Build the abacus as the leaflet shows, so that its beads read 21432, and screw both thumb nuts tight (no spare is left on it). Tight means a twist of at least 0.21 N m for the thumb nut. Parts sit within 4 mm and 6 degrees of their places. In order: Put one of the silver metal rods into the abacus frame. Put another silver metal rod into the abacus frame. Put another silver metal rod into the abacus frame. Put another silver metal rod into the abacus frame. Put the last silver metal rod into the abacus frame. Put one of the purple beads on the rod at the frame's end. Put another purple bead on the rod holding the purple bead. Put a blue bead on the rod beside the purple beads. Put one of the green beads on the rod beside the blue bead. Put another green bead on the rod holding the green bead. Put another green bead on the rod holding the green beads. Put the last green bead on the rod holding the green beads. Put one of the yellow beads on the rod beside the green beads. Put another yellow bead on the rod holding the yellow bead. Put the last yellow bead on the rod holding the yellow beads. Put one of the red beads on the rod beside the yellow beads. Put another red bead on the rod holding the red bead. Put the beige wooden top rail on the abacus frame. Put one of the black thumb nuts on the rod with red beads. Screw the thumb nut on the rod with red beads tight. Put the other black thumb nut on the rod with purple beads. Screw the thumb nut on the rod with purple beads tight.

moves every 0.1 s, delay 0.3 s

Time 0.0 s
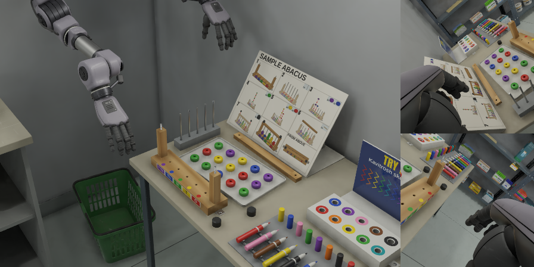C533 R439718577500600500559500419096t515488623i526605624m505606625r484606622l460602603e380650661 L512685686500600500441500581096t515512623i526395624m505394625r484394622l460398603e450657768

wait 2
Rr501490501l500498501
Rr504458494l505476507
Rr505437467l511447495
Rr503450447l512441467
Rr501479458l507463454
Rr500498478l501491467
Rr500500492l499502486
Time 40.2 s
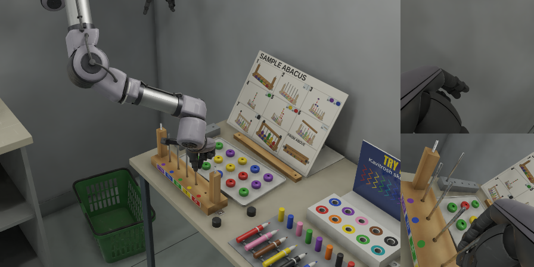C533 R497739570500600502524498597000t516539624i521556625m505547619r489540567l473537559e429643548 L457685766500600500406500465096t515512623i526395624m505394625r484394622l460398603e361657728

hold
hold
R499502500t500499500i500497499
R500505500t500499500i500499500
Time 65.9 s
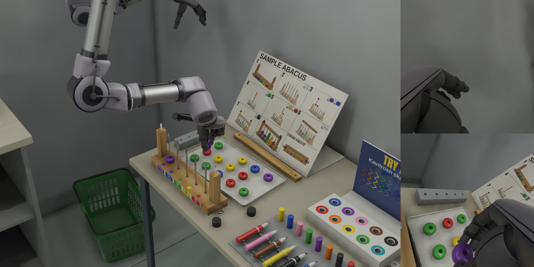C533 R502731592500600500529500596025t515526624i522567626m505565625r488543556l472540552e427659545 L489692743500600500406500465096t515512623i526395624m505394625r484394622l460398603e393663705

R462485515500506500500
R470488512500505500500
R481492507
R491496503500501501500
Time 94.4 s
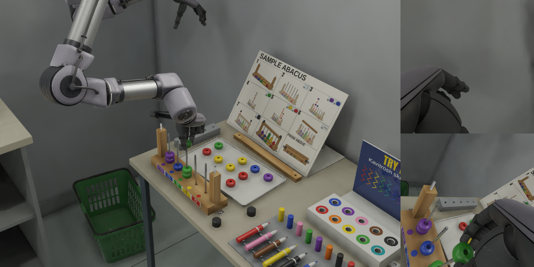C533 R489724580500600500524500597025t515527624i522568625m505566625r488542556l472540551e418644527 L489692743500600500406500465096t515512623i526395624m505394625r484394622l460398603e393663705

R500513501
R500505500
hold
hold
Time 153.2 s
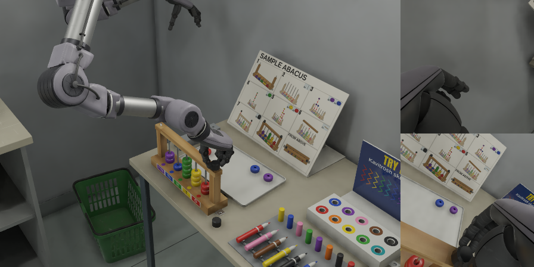C533 R510720551500600500593500538020t514528624i522563625m505563625r488543556l472540551e422636511 L484692739500600500406500465096t515512623i526395624m505394625r484394622l460398603e388663702

R500501499499560499500
R500501499499559500500
R500501499499559500500
R499501499499558501500
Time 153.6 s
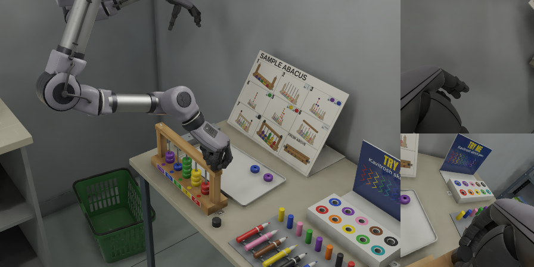C533 R510720551500600501591500459020t514528624i522563625m505563625r488543556l472540551e412651534 L484692739500600500406500465096t515512623i526395624m505394625r484394622l460398603e388663702

R499501500499546501500
R499500500499524501500
hold
hold
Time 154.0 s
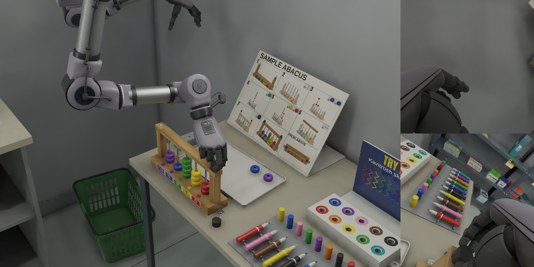C533 R511720551501600501533501405020t514528624i522563625m505563625r488543556l472540551e420663556 L484692739500600500406500465096t515512623i526395624m505394625r484394622l460398603e388663701

hold
R499501500500501500500t501508498i500494498m500497499
Rt499500500i500499500m500499500
Rt500499500i500501500m500501500
hold
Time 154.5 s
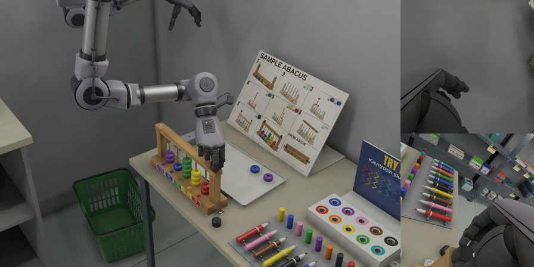C533 R511720551500600500521500402020t514528624i522563625m505563625r488543556l472540551e425665559 L484692739500600500406500465096t515512623i526395624m505394625r484394622l460398603e388663702

Rt500499500i500501500m500501500
Ri500501500m500501500
Rt500495500i500505500m500506500
R500500500t501493500i501511500m500509500r500498504l500499504
Rm500508500r500499505
Ri500505500r500499505l500499505
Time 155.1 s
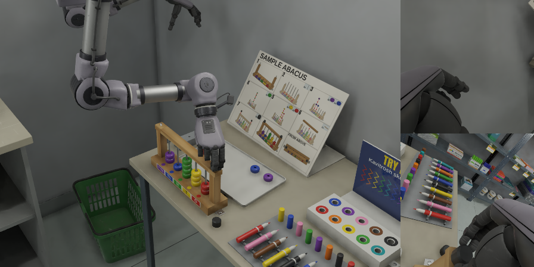C533 R510721551500600500520500402025t514525624i522565626m505565625r488543556l472540551e425665559 L484692739500600500406500465096t515512623i526395624m505394625r484394622l460398603e388663702

Rt500499500r500499505l500499504
Ri500499500r500499505l500499504
R506500496r500499504
R515500488
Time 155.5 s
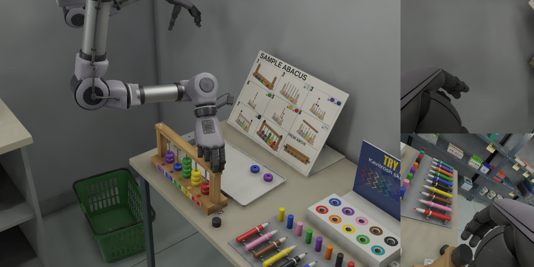C533 R510721551500600500520500402041t515519624i523576626m505574625r488542561l473539555e425665559 L484692739500600500406500465096t515512623i526395624m505394625r484394622l460398603e388663702

R517500481
R509499477
R495499478t500505500
R484500482t499507500
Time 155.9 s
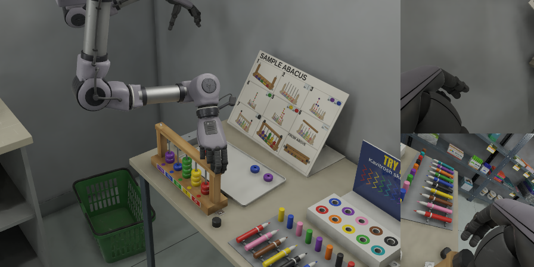C533 R513721549500600500520500402041t515518624i523575626m505574625r489540566l473538559e428665557 L484692739500600500406500465096t515512623i526395624m505394625r484394622l460398603e388663702

R474501491t495508499
R466502503t493505499
R476502516t491497500
R504502527t494496500
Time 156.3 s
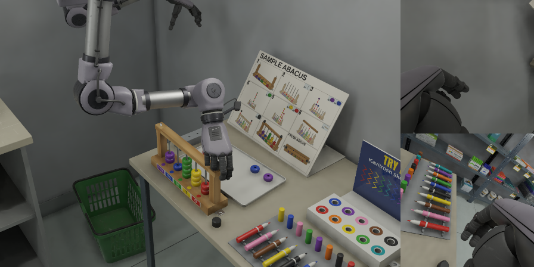C533 R514720541501600500520500402039t524521625i523575626m505574625r489540566l473538559e427662547 L485692739500600500406500465096t515512623i526395624m505394625r484394622l460398603e388663702

R525500521t498496501
R528500506
R521499490t506499501
R510499479t505503500
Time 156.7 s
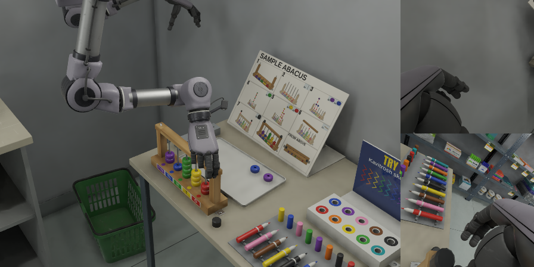C533 R507721546500600500520500402038t513522624i523575626m505574625r489540566l473538559e422663554 L484692739500600500406500465096t515512623i526395624m505394625r484394622l460398603e388663702

R495500477t503505499
R484500482t500508499
R475501491t496508499
R467502502t490505499
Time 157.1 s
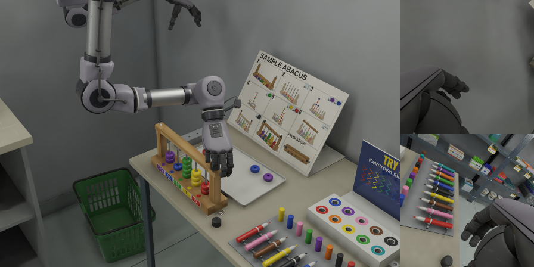C533 R516721545500600500520500402047t517513625i523575626m505574625r489540566l473538559e430664552 L484692739500600500406500465096t515512623i526395624m505394625r484394622l460398603e388663702

R477502516t489496500
R503502526t494494501
R524500520t499496501
R528500505t502497501
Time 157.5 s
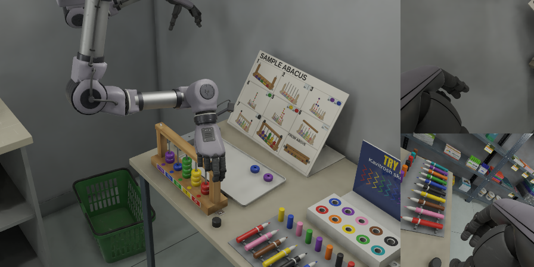C533 R508720541500600500520500402033t519526623i523575626m505574625r489540566l473538559e423661548 L484692739500600500406500465096t515512623i526395624m505394625r484394622l460398603e388663702

R521499490
R510499479t505503500
R495500477t503505499
R484500482t500507499
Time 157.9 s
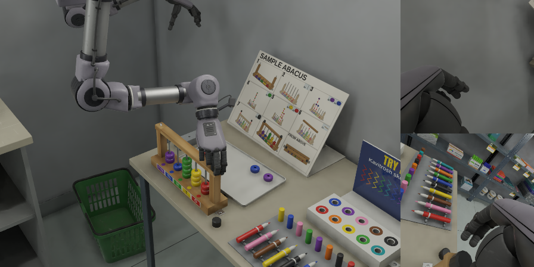C533 R514721548500600500521500402045t513515625i523575626m505574625r489540566l473538559e430665555 L484692739500600500406500465096t515512623i526395624m505394625r484394622l460398603e388663702

R475501491t496508499
R467501502t490505500
R476502515t489497500
R503502526t493493501
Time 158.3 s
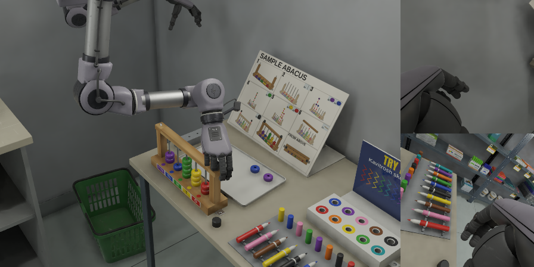C533 R514721541501600500520500402042t525518624i523575626m505574625r489540566l473538559e428663548 L484692739500600500406500465096t515512623i526395624m505394625r484394622l460398603e388663702

R524500520t499495500
R528500505
R520500489t506500501
R509499479
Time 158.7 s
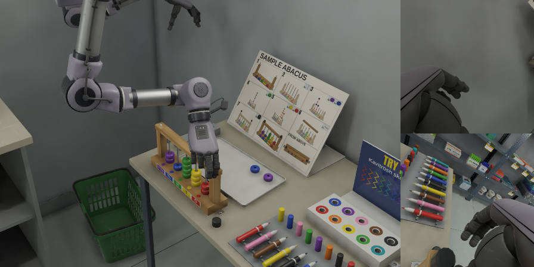C533 R509721548500600500520500402039t511521624i523575626m505574625r489540566l473538559e425664556 L484692739500600500406500465096t515512623i526395624m505394625r484394622l460398603e388663702

R495500477t503504500
R484500481t500508499
R475501491t496509499
R467501502t490506499
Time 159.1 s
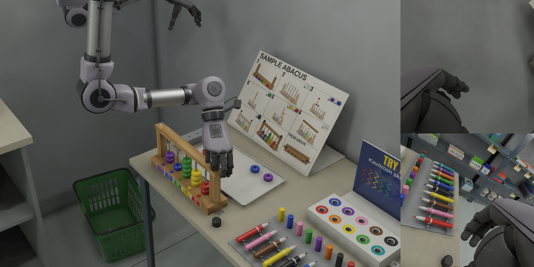C533 R516721545500600500520500402047t517513625i523575626m505574625r489540566l473538559e430664553 L484692739500600500406500465096t515512623i526395624m505394625r484394622l460398603e388663702

R476502515t489497500
R502502526t493493501
R518499524t499495501
R513498516
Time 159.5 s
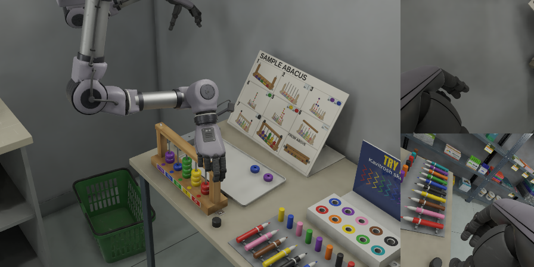C533 R506721542500600500520500402034t517526624i523575626m505574625r489540566l473538559e421662550 L484692739500600500406500465096t515512623i526395624m505394625r484394622l460398603e388663702

R503499508t504498500
R499500503t502499500
Rt501500500
hold
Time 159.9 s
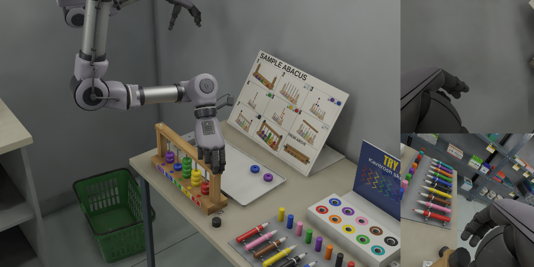C533 R511721550500600500520500402040t514519624i523575626m505574625r489540566l473538559e425664558 L484692739500600500406500465096t515512623i526395624m505394625r484394622l460398603e388663702

hold
R510501492
R519501484
R515500478
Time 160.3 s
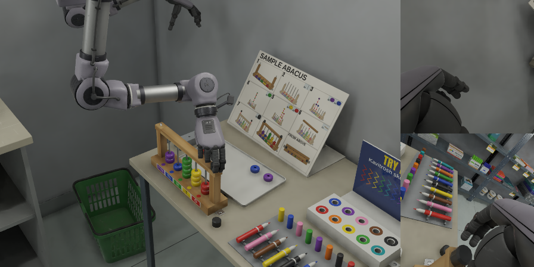C533 R510721551500600500520500402041t515519624i523575626m505574625r489540566l473538559e425665559 L484692739500600500406500465096t515512623i526395624m505394625r484394622l460398603e388663702

R502500477
R488500480t499503500
R479500486t496505499
R470501498t493504499
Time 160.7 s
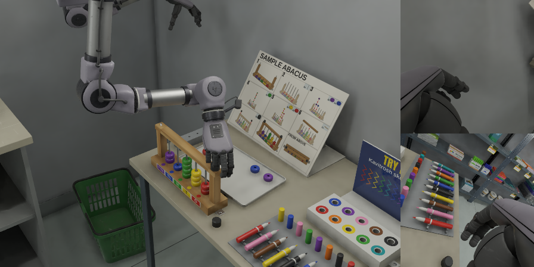C533 R516721545500600500520500402044t517516625i523575626m505574625r489540566l473538559e430664553 L484692739500600500406500465096t515512623i526395624m505394625r484394622l460398603e388663702

R469502510t491498500
R491502523t493494501
R516500525t498497501
R528500514t501498500
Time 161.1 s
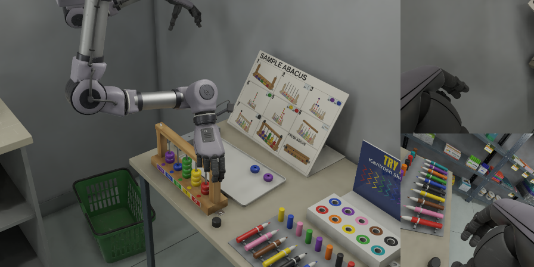C533 R506721542500600500520500402038t515522624i523575626m505574625r489540566l473538559e422661549 L484692739500600500406500465096t515512623i526395624m505394625r484394622l460398603e388663702

R525500498
R515500484t505502500
R503500477t504505500
R489500480t502507500
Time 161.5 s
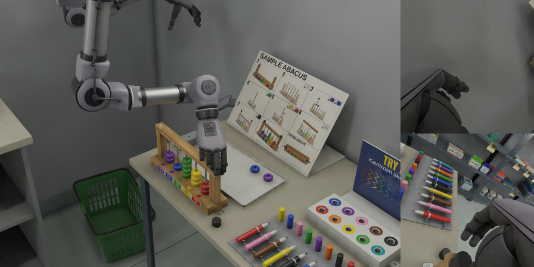C533 R513721548500600500520500402044t512516625i523575626m505574625r489540566l473538559e426664556 L484692739500600500406500465096t515512623i526395624m505394625r484394622l460398603e388663702

R480500486t498509499
R470501497t495506499
R468502508t490500500
R489503522t491494501
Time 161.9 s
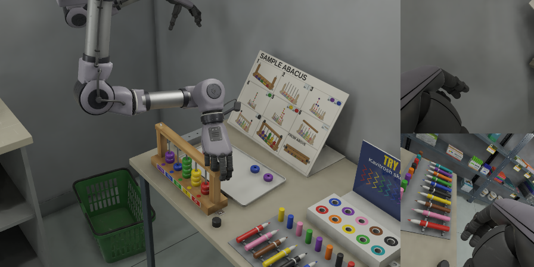C533 R514721541501600500520500402037t525522624i523575626m505574625r489540566l473538559e428662548 L485692739500600500406500465096t515512623i526395624m505394625r484394622l460398603e388663702

R514500527t496495501
R519497521t500496500
R508497513
Rt503499500
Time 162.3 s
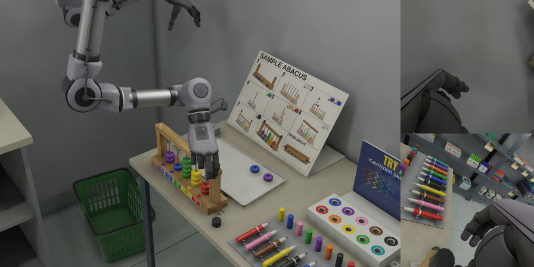C533 R507721546500600500520500402037t513523624i523575626m505574625r489540566l473538559e421662552 L484692739500600500406500465096t515512623i526395624m505394625r484394622l460398603e388663702

hold
R500499500
hold
R500500500
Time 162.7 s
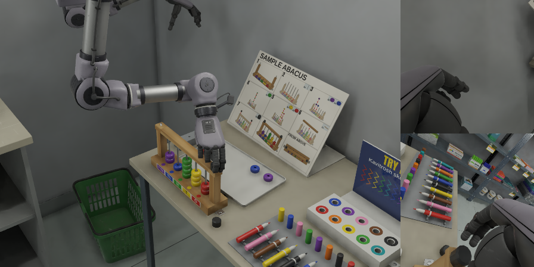C533 R510721551500600500520500402041t515519624i523575626m505574625r489540566l473538559e425665559 L484692739500600500406500465096t515512623i526395624m505394625r484394622l460398603e388663702

R500503500
R500506501500496500500
R499505501500477500500
R499502500500457500500
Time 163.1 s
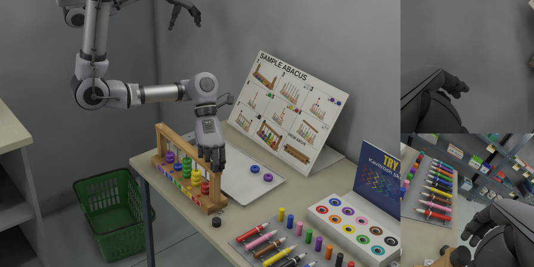C533 R510720551500600500520500402041t515519624i523575626m505574625r489540566l473538559e425665559 L484692739500600500406500465096t515512623i526395624m505394625r484394622l460398603e388663702

R498500499500446500500
R500499500500442500500
R500499500501442499500
R500499500501443499500
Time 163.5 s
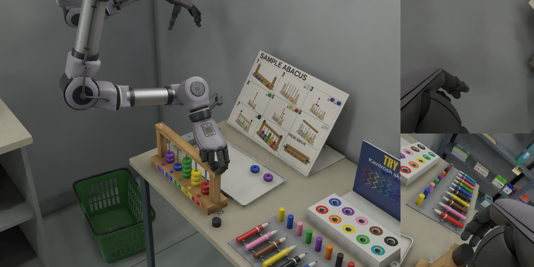C533 R510722551499600500565500424041t515519624i523575626m505574625r489540566l473538559e416660551 L484692739500600500406500465096t515512623i526395624m505394625r484394622l460398603e388663702

R499499500501443500500
R500499500501443500500
R500499500501446500500
R500499500501449500500
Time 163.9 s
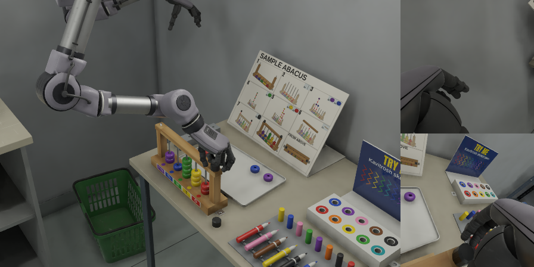C533 R510722551499600499600501496041t516519624i523575626m505574625r489540566l473538559e413648528 L484692739500600500406500465096t515512623i526395624m505394625r484394622l460398603e388663702

R500499500501452500500
R500499499501455500500
R500499499501455501500
R501499500501454501500
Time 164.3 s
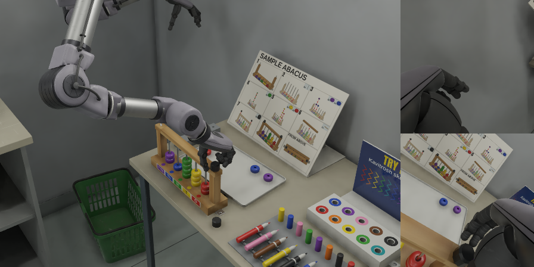C533 R510722551500600499582501557041t516519624i523575626m505574625r489540566l473538559e422638512 L484692739500600500406500465096t515512623i526395624m505394625r484394622l460398603e388663702

R501498501501452501500
R500498502501448501500
R500498501501444501500
R500499501501443502500
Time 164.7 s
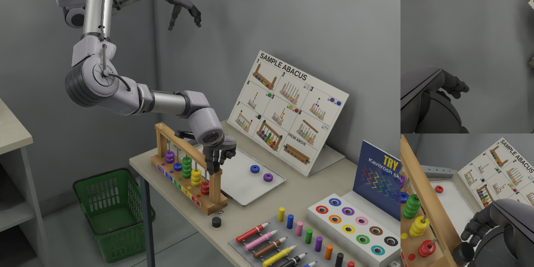C533 R510723551501600499531501595041t516519624i523575626m505574625r489540566l473538559e441629502 L484692739500600500406500465096t515512623i526395624m505394625r484394622l460398603e388663702

R500499501500443502500
R501499501499443501500
R501500500499443501500
R500499500499459502500
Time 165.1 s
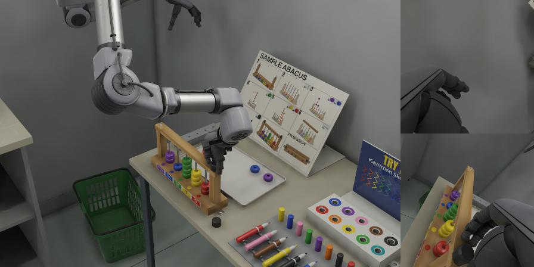C533 R510722551501600500455500589041t516519624i523575626m505574625r489540566l473538559e452639510 L484692739500600500406500465096t515512623i526395624m505394625r484394622l460398603e388663701

R500499501499481502500
hold
R500500500
hold
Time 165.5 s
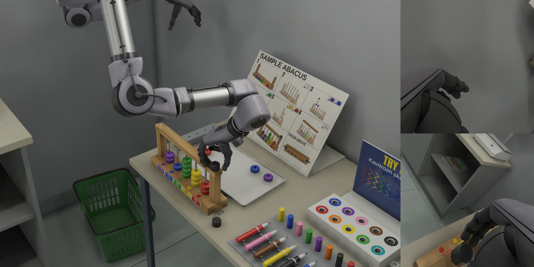C533 R510722551500600501409500542041t516519624i523575626m505574625r489540566l473538559e458654529 L484692739500600500406500465096t515512623i526395624m505394625r484394622l460398603e388663701

hold
Rt499502500i500497500m500498500
Rt499506500i499493500m500494500
Rt500509500i499490500m500491500
Rt500511500i499494500m500489500
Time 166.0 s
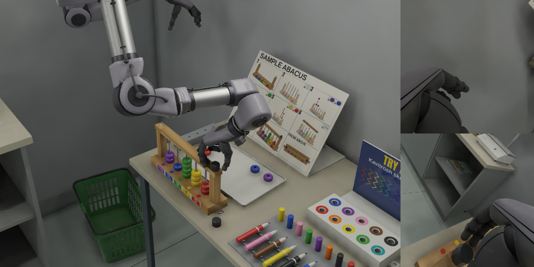C533 R510722551500600500409500541041t515519624i523575626m505574625r489540566l473538559e459655531 L484692739500600500406500465096t515512623i526395624m505394625r484394622l460398603e388663702

Rt500504500i499494500m500495500
Ri500497499m500499499
Rt502517494i499489496m500493496r500500498l500500499
R500500500t504532487i499483494m500486493r500500497l500500497
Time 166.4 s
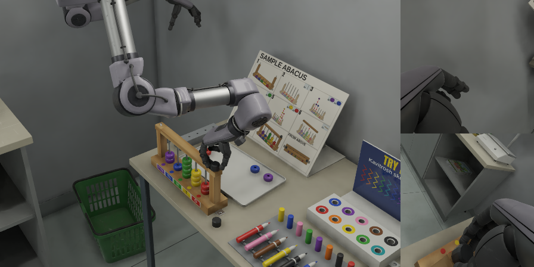C533 R510722551500600500409500541023t515527625i522566626m505565626r489540566l473538559e459655531 L484692739500600500406500465096t515512623i526395624m505394625r484394622l460398603e388663702

R500500500500501500500t505540481i498479492m500482492r500500497
R500499500500504500500t505538482r500500497l500500498
R499499500500508500500i498478491r500500497l500500498
R499500500500515500500t506530488i499482494m500486494r500500497l500500498
R499500500500524499500m500487494r500500497l500500498
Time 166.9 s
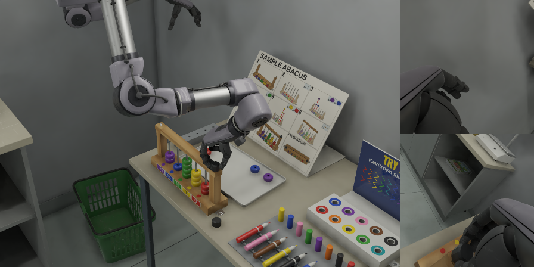C533 R510722551500600500409500542019t514529624i522564625m505563624r489540563l473538556e459655531 L484692739500600500406500465096t515512623i526395624m505394625r484394622l460398603e388663702

R500500500500538499500r500501497l500501498
R500500499501549500500m500487495r500501497l500501498
R499500499501555500500t505529489i499484495m500488496l500501498
R499500499501556500500t505527490m500489496r500501499
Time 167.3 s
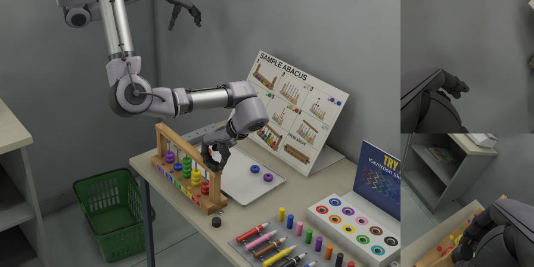C533 R510722551500600499423501564019t514529624i522564625m505562624r489540559l473538554e457651525 L484692739500600500406500465096t515512623i526395624m505394625r484394622l460398603e388663702

R499500500500555499500t505525491i499484495l500501499
R499500500500555499500t504524491i499485495m500490495r500502499l500501499
R499501499500550499500t504523492m500491496r500501499
R499501499501547499500i499486495
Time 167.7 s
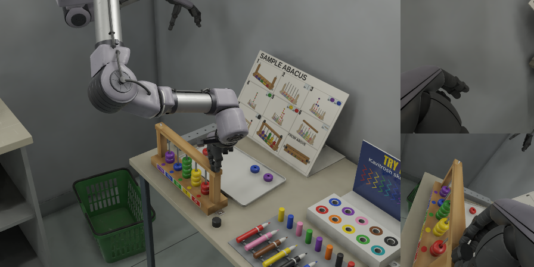C533 R510722551500600499500501600019t515529624i522564626m505563625r488542556l472539552e448632504 L484692739500600500406500465096t515512623i526395624m505394625r484394622l460398603e388663702

R499500500501545499500t504526491i499484495m500489496
R499500500500544499500t504527490i499483494m500489495
R499500500500544499500t505528489m500488495
R500500500499548499500t506527490
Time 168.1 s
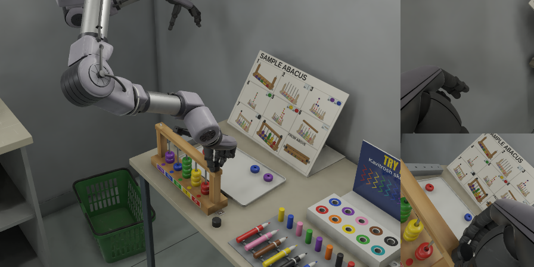C533 R510722551499600500558501582020t514529624i522564626m505563625r488543556l472540551e438629502 L484692739500600500406500465096t515512623i526395624m505394625r484394622l460398603e388663702

R500500500499550499500t507527490
R500500500499553499500
R500500499499554499500
R500500498499556500500t510527490i499485495
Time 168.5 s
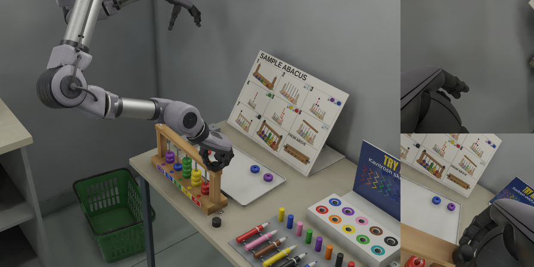C533 R510722551499600501595501531019t512529624i522564625m505563625r488543555l472540551e420639513 L484692739500600500406500465096t515512623i526395624m505394625r484394622l460398603e388663702

R500500498499552500500
R499499498499531500500t514526490i499486495
Rt514525491m500491496
Rt515523492m500493497
